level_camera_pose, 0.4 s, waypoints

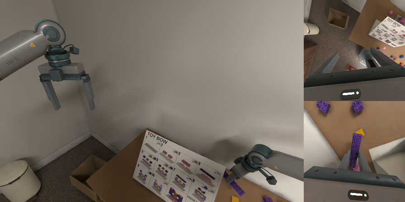R 418 726 425, -10 98 19, -91 -1 -41, 31. L -303 290 458, 0 100 0, 100 0 -2, 128. Base. Camera 1568, 0 50 86, 100 0 0
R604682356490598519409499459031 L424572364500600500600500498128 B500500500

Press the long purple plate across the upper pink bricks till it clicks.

R586682383485598513434500425021 L424572365500600500600500498128
